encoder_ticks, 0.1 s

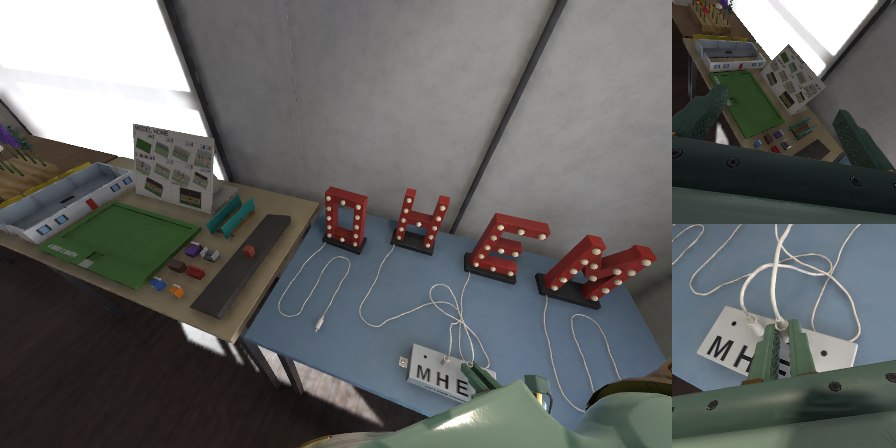R joints 19 72 -115 122 -31 -98 164, 177 -355 80, 82 -9 -56, -11 -99 0, 11. L joints -1 70 61 138 -143 103 15, 363 445 616, 95 10 -29, 18 -96 23, 110. Torso joints 466. Base. Head -17 44. Camera 108 -24 687, 68 -21 -70, -29 -96 0
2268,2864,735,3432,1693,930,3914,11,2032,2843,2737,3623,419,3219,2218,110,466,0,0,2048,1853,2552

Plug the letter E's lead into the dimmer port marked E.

2268,2859,737,3419,1693,936,3917,0,2032,2843,2736,3623,419,3219,2218,110,466,0,0,2048,1855,2552
